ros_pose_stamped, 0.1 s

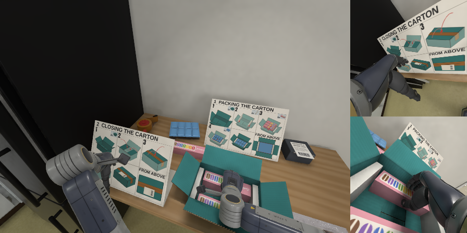R 461 -319 66, 32 -23 -92, 75 -53 39, 38, tips 15 18 125, 21 72 125, 4 71 125, -13 73 122, -28 75 109. L 491 146 210, 0 0 -100, -100 0 0, 96, tips 15 12 123, 21 -106 124, 4 -106 125, -13 -107 122, -28 -104 102. Base. Head -11 33. Camera 120 -19 685, 82 -16 -55, -20 -98 0
right_pose: {position: {x: 0.4605, y: -0.3188, z: 0.0664}, orientation: {x: 0.869, y: 0.452, z: 0.091, w: 0.177}}
right_gripper: {position: 0.0383}
right_thumb: {thumb_x: 0.0146, thumb_y: 0.0182, thumb_z: 0.1249}
right_index: {index_x: 0.0207, index_y: 0.0718, index_z: 0.1251}
right_middle: {middle_x: 0.0038, middle_y: 0.0712, middle_z: 0.1250}
right_ring: {ring_x: -0.0129, ring_y: 0.0730, ring_z: 0.1218}
right_little: {little_x: -0.0276, little_y: 0.0749, little_z: 0.1093}
left_pose: {position: {x: 0.4906, y: 0.1457, z: 0.2102}, orientation: {x: 0.707, y: -0.707, z: -0.002, w: 0.000}}
left_gripper: {position: 0.0960}
left_thumb: {thumb_x: 0.0150, thumb_y: 0.0120, thumb_z: 0.1231}
left_index: {index_x: 0.0211, index_y: -0.1057, index_z: 0.1242}
left_middle: {middle_x: 0.0040, middle_y: -0.1062, middle_z: 0.1253}
left_ring: {ring_x: -0.0125, ring_y: -0.1069, ring_z: 0.1215}
left_little: {little_x: -0.0281, little_y: -0.1044, little_z: 0.1022}
base: {forward: 0.0000, left: 0.0000, turn_left: 0.000}
head: {pan: -0.199, tilt: 0.578}

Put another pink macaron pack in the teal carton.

right_pose: {position: {x: 0.4610, y: -0.3193, z: 0.0665}, orientation: {x: 0.869, y: 0.453, z: 0.091, w: 0.177}}
right_gripper: {position: 0.0365}
right_thumb: {thumb_x: 0.0149, thumb_y: 0.0201, thumb_z: 0.1247}
right_index: {index_x: 0.0206, index_y: 0.0720, index_z: 0.1251}
right_middle: {middle_x: 0.0037, middle_y: 0.0723, middle_z: 0.1252}
right_ring: {ring_x: -0.0128, ring_y: 0.0731, ring_z: 0.1217}
right_little: {little_x: -0.0276, little_y: 0.0751, little_z: 0.1093}
left_pose: {position: {x: 0.4905, y: 0.1457, z: 0.2102}, orientation: {x: 0.707, y: -0.707, z: -0.001, w: 0.000}}
base: {forward: -0.0002, left: -0.0001, turn_left: 0.000}
